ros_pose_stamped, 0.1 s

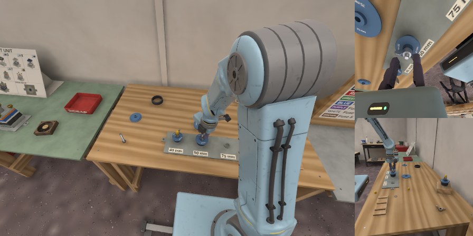R 409 113 94, 0 0 -100, -76 -65 0, 32. Base. Camera 17 194 653, 65 8 -76, 12 -99 0
pose: {position: {x: 0.4094, y: 0.1127, z: 0.0938}, orientation: {x: 0.908, y: -0.419, z: -0.002, w: 0.001}}
gripper: {position: 0.0320}
base: {forward: 0.0000, left: 0.0000, turn_left: 0.000}

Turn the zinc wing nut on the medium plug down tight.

pose: {position: {x: 0.4094, y: 0.1126, z: 0.0838}, orientation: {x: 0.911, y: -0.413, z: -0.002, w: -0.001}}
base: {forward: 0.0000, left: -0.0001, turn_left: 0.000}
